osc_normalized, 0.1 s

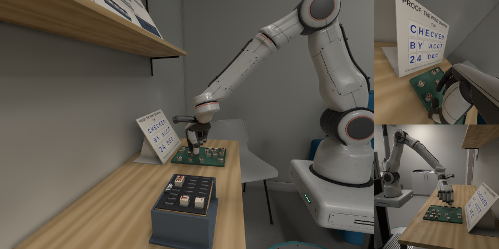R 594 -106 42, 3 -5 -100, 42 -91 6, 9, tips 24 45 155, 25 89 157, 9 61 105, -14 57 94, -30 55 85. Base. Camera 418 679 379, 24 -94 -24, -97 -24 -3

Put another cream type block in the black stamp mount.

[0.015, 0.008, -0.023, 0.001, 0.001, -0.014, 0.87, 0.000, 0.000, 0.000, 0.000, 0.000, 0.000, 0.000, 0.000, 0.000, 0.000, 0.000, 0.000, 0.000, 0.000, 0.000, 0.000, 0.000, 0.000]
